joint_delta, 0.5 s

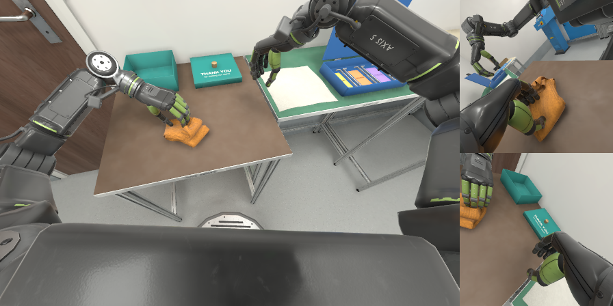R joints 93 38 -75 98 -96 71 -162, 524 -82 133, 0 1 -100, 74 68 1, 34, tips 15 22 124, 21 71 126, 4 72 125, -12 72 122, -28 74 109. L joints 55 53 -46 92 119 -85 -68, 431 192 26, -5 -28 -96, 18 94 -28, 38, tips 15 -21 123, 21 -74 125, 4 -74 125, -12 -75 122, -27 -77 110. Torso joints 264. Base. Camera 89 2 417, 51 2 -86, 3 -100 0

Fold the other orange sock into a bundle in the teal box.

R500499500498500500499499t500500500i500500500m500500500r500499500l500500500 L510492486518470504527535t501527500i500492500m500491500r500492500l500492500 B500500500
